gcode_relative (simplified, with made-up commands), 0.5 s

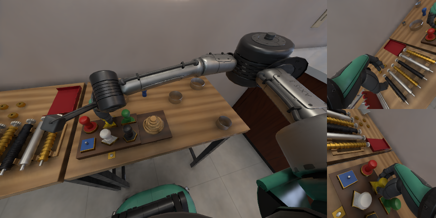R 433 97 56, 1 1 -100, 86 51 2, 11, tips 13 32 124, 24 58 125, 6 58 124, -10 43 56, -22 42 51. L 415 474 204, 0 0 -100, -94 35 0, 42, tips 15 -18 124, 24 -76 125, 7 -75 125, -10 -41 66, -22 -39 59. Base. Camera 168 -23 398, 60 -21 -77, -26 -96 5

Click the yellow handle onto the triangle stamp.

T1 G91 G1 X0.1 Y0.0 Z21.6 A0.0 B0.0 C0.0 S0.0
T2 G91 G1 X0.0 Y0.0 Z0.0 A0.0 B0.0 C0.0 S42.1
